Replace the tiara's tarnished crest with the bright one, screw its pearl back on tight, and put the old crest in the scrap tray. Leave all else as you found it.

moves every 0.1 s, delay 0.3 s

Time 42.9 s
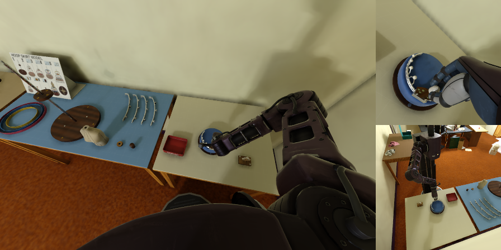C556 R533660326500600499524501597008t512528604i520548605m505548605r492534550l482533545e575568307 E490556

R499499500501439501500
R499500501500439501500r499501499
R499500501500438501500
R498499501500438500500e479495520
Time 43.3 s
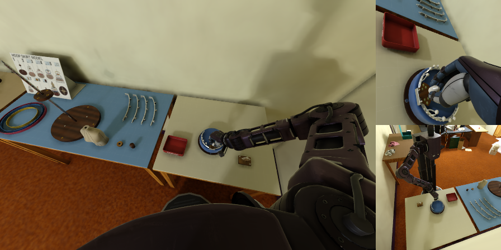C556 R533660326501600500444501583007t513528604i520548605m505548605r492535548l482534543e590567296 E490556

R497499501500439500500e479507516
R498499501500439499500e479517512
R498500501500438499500
R498500500500439499500e468518517
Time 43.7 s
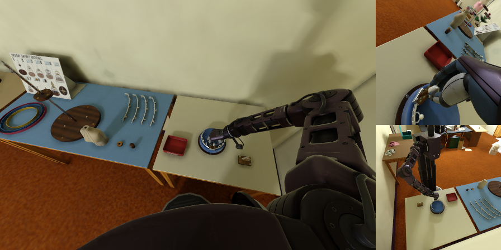C556 R533660326499600501401499515008t513528604i520547605m505548605r491536547l482535543e586562301 E490556

R497500500500439500500
R498499500500439500500
R497499500500439499500
R497500500500439499500t499511496m500495498
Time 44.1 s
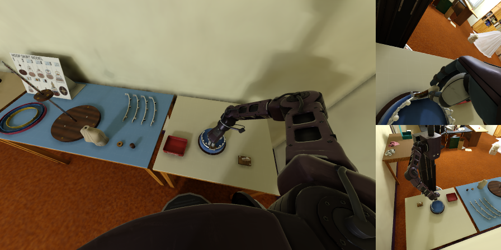C556 R533660326500600500422500437007t513528604i520548605m505548605r491536547l482535543e576568307 E490556

R497500499500439499500e461495514
R497499499500438500500
R498499499500438500500
R498500499500439500500
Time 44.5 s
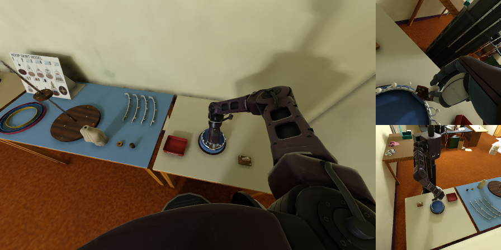C556 R533659326500600500502500400007t513528604i520548605m505548605r491536547l482535543e562570313 E490556

R498500499501438500500e477485507
R498499499501438500500e484486505
R499499499500439500500
R499500499500444500500
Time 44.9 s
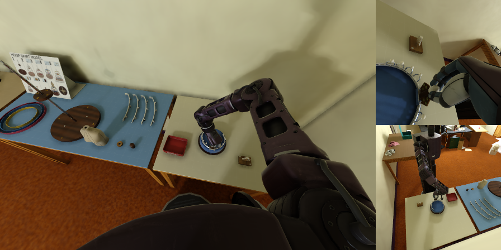C556 R534660326500600500575500434007t513528604i520548605m505548605r491536547l482535543e551566317 E490556

R499500499500452500500e497491502
R498499499500468500500e504498500
R498499499500484500500
hold
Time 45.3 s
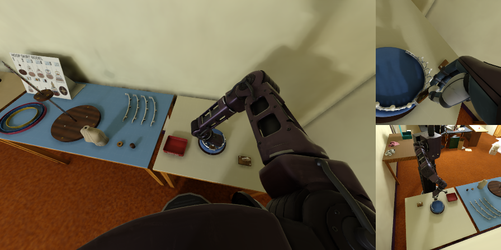C556 R534660326500600500600500499008t512528604i520548605m505548605r491536547l482535543e546562319 E490556

hold
hold
R499500499500501500500t500505499i499497499m500497499
R499500499500503500500t500499500i500499500m500499500
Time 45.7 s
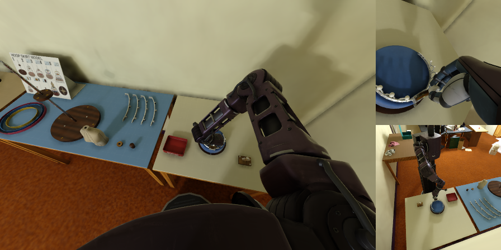C556 R533660326500600500596500528007t512528604i520548605m505549605r491536547l482535543e546561319 E490556

R499500499500510500500t500498500i500502500m500502500
R499500499500518500500t500496500i500504500m500504500
R499500499500530500500
R499499499500540500500t500498500i500503500
R499499499500550500500i500504500m500503500r500500501l500500501
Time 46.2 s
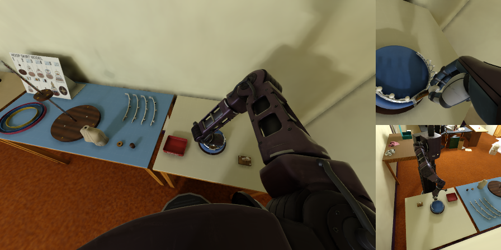C556 R533660326500600499597500523010t512527604i521549606m505550606r491536547l482535543e547561319 E490556

R499499499500555500500i500503500r500500503l500500502
R499500499500558500500r500499503l500499503
R499500499500558500500t500499501r500499505l500498505
R500500499500559500500r500499504l500499503e517509494
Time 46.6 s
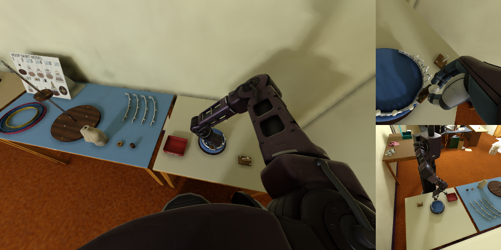C556 R533659326500600500597500474016t512524604i520553605m505553605r491536547l482535543e549564318 E490556

R500499499500558500500r500500503l500500502
R499499500500559500500r500500502l501500501
R499500499500559500500r500500502l501499502
R500500500500558500500
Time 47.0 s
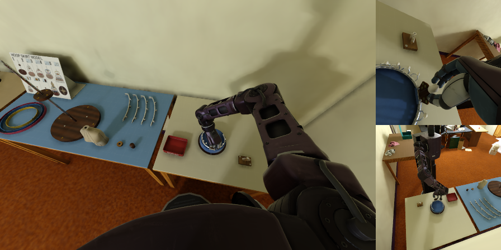C556 R533660325500600500558500419019t512524604i520555605m505555605r491534552l482533547e554569315 E490556

R500499499500558500500l500500501
R500499499500558500500
R499499499500558500500
R499499499500559501500
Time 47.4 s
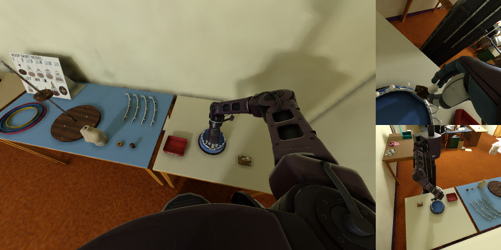C556 R533660326500600500473500404019t512523605i520555605m505555605r491534555l482532549e566571311 E490556

R499499498501559500500e536488477
R500500498501559500500
R499500498501558500500
R498499498500558501500
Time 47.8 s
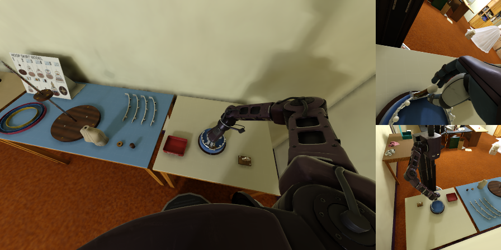C556 R533660326500600499413500451019t512523605i520555605m505555605r491534555l482533550e581570303 E490556

R497498499500558502500e494479510
R498498500501558501500e493491508
R500500500501558499500t501500500e502510496
R501501499500559498500e508528486
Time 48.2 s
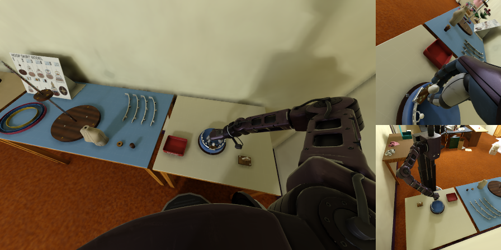C556 R533660326500600499404500527019t512523605i520555605m505555605r491534555l482533550e588564299 E490556

R501500498499559499500t501502499e506537484
R502500498500559499500t500501500
R500500499500557499500
R499499500501547499500e478522509
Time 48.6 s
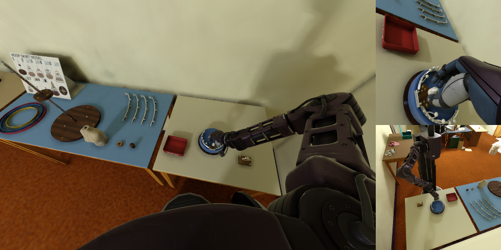C556 R533660326499600500451500587020t512523605i520555605m505555605r491534555l482533550e588565299 E490556

R497500500500537500500e476511514
R497500500500530500500e464489530
R498500500500529500500e453474540
R500498502501532499500e447470539
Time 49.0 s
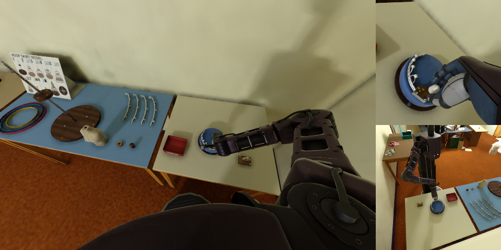C556 R533659326500600499516501599019t512524605i520555605m505555605r491534555l482533550e583577298 E490556

R501498502501533498500e454477528
R500498501500524499500
hold
hold
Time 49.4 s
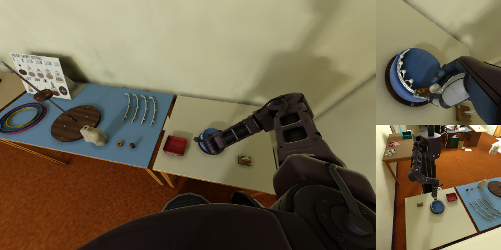C556 R533660325499600500560501580019t512524605i520555605m505555605r491534555l482533550e568570311 E490556

hold
hold
Rt500506500i500494500m500495500
hold
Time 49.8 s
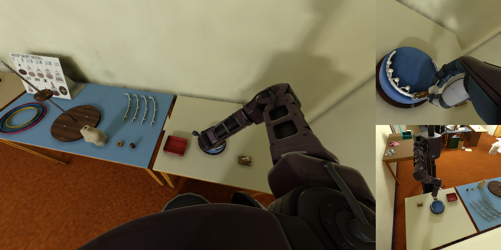C556 R534660326499600500576501566019t512524605i520555605m505555605r491534555l482533550e562568314 E490556

Rt500506500i499494500m500494500
Rt500502500i499494500m500494500
Rm500499500
Rt501508497i500497498m500497498
